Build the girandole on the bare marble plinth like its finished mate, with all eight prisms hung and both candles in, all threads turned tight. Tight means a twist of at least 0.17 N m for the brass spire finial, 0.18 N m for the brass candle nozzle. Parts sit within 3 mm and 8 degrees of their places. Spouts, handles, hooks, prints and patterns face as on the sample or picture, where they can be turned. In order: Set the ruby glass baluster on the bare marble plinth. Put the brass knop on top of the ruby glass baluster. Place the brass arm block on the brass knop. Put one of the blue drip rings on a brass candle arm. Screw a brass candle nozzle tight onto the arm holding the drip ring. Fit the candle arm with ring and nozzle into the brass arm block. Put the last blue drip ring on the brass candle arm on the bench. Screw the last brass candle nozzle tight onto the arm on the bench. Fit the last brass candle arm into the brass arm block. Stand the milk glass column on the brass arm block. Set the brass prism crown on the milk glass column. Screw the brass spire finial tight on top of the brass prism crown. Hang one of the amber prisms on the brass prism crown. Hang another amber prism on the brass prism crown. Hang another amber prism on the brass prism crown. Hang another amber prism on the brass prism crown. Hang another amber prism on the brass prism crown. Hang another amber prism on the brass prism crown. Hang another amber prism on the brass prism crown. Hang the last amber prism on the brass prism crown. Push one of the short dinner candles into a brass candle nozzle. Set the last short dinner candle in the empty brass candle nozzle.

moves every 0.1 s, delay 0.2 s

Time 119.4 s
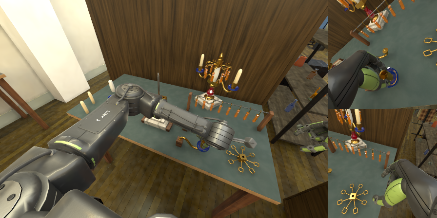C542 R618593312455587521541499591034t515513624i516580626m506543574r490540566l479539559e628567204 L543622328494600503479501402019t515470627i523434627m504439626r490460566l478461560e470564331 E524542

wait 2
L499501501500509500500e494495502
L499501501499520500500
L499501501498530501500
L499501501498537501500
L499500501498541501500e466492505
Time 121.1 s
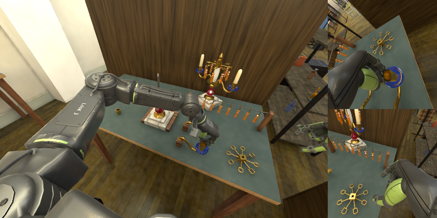C542 R618594311455587521541499591034t515513624i516580626m506543574r490540566l479539559e628567203 L544622328494600502403493524000t510461623i521445625m504451621r490460566l478461560e451559334 E524542

L497499499500504500500
hold
hold
L498499499500500500500
hold
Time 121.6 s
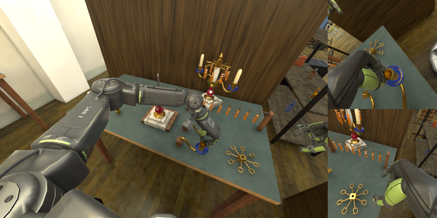C542 R618594311455587521541499591034t515513624i516580626m506543574r490540566l479539559e628567203 L544622328494600502410494543000t510462624i521446625m504451621r490460566l478461560e452561334 E524542

L498499500
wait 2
Lt505510500i503487500m501485504
Lt505517500i504476500m501479504
Li504476499m502479504
Lt502510500i502488500
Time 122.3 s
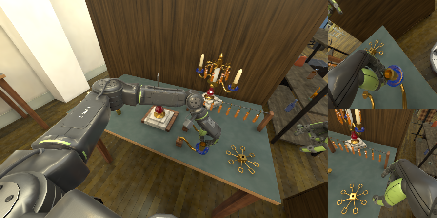C542 R618594311455587521541499591034t515513624i516580626m506543574r490540566l479539559e628567203 L544622328494600502410494543017t514469624i523436625m505439624r490460566l478461560e452561334 E524542

Lt500503500i500500501
Li499505501
hold
hold
hold
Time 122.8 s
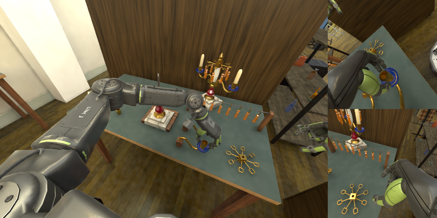C542 R618594311455587521541499591034t515513624i516580626m506543574r490540566l479539559e628567203 L544622328494600502410494543036t515479624i524428625m506428625r490460566l478461560e452561334 E524542

hold
L499498499
hold
L499499499
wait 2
L498500499
L496501498501500500500
hold
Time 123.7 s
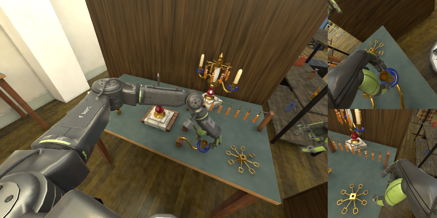C542 R618594311455587521541499591034t515513624i516580626m506543574r490540566l479539559e628567203 L544622328494600502410494543036t515479624i524428625m506428625r490460566l478461560e452561334 E524542

hold
hold
Lt501485501i498508501m498509502
Lt502482500i498514497m498514495
Li498515496m499516494
Lt502481497i498516494m500516492
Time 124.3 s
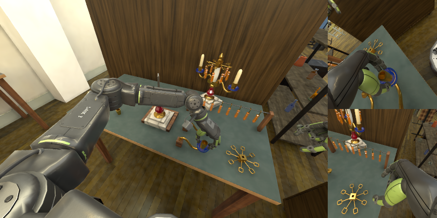C542 R618594311455587521541499591034t515513624i516580626m506543574r490540566l479539559e628567203 L544623328494600503410493543026t515473625i523432626m505432627r490460566l478461560e452561334 E524542

Lt503471492i498516494m500515492
Li498516494m501515492
Lm501515492
hold
hold
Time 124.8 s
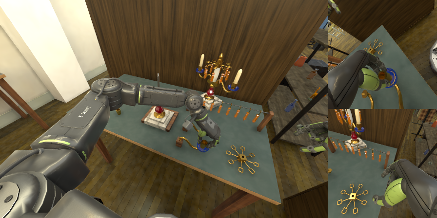C542 R618594311455587521541499591034t515513624i516580626m506543574r490540566l479539559e628567203 L544622328494600503410493543019t515472627i522437624m503439623r490460566l478461560e452561334 E524542

hold
L499500500500504499500
L499500500500509499500
L499499499499513500500
L498499499499516500500
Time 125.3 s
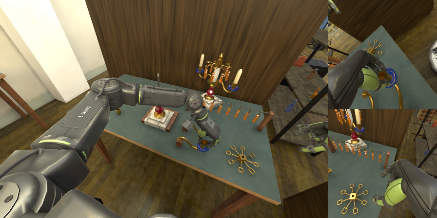C542 R618594311455587521541499591034t515513624i516580626m506543574r490540566l479539559e628567204 L544623328494600503412493547018t516472627i521437624m501440623r490460566l478461560e453562334 E524542

L498500500499517500500
L499500500499517500500
L499499500499514500500
L498499500499511500500
hold
